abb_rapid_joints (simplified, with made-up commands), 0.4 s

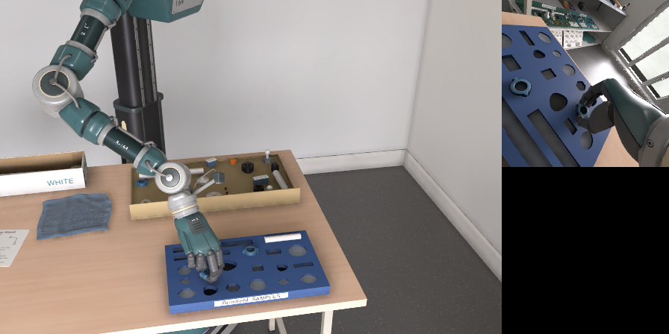R joints 1 53 -28 82 18 -37 59, 463 -426 780, 1 1 -100, 91 -42 0, 23, tips 15 28 124, 23 65 126, 6 66 125, -10 42 56, -22 41 51. Torso joints 841. Base. Camera 1059 -1209 1600, -46 74 -49, 85 52 0
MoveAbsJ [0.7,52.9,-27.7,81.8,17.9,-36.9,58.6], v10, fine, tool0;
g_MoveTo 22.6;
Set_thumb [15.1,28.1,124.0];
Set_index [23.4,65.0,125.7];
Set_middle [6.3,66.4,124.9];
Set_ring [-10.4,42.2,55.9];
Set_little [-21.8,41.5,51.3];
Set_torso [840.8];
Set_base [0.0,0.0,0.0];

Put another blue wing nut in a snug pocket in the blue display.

MoveAbsJ [0.6,52.9,-27.7,81.7,17.9,-36.7,58.6], v10, fine, tool0;
g_MoveTo 23.5;
Set_thumb [15.1,26.9,124.1];
Set_index [23.5,66.1,125.7];
Set_middle [6.3,67.6,124.9];
Set_ring [-10.6,42.5,55.6];
Set_little [-21.2,40.9,51.7];
Set_base [-0.1,0.1,0.0];
